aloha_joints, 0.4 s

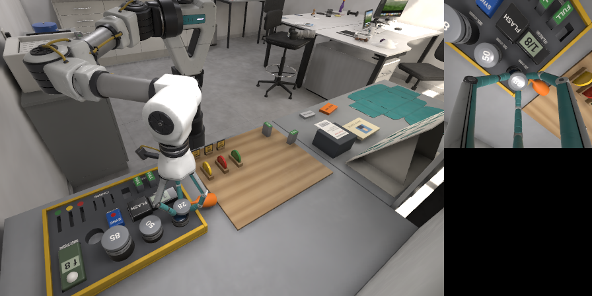R joints 85 50 -81 94 85 -93 -63, 635 -310 87, -1 1 -100, -27 96 1, 41, tips 0 -26 199, 23 14 199, -23 14 199. Torso joints 317. Base. Camera 979 -419 598, -63 41 -65, 51 86 5
[1.483, 0.877, -1.417, 1.638, 1.481, -1.617, -1.095, 0.23, 0.000, -0.026, 0.199, 0.023, 0.014, 0.199, -0.023, 0.014, 0.199, 0.317, 0.000, 0.000, 0.000]

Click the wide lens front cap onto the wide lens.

[1.465, 0.879, -1.424, 1.610, 1.459, -1.595, -1.135, 0.15, 0.000, -0.007, 0.193, -0.001, 0.000, 0.190, 0.001, -0.001, 0.190, 0.317, 0.000, 0.000, 0.000]
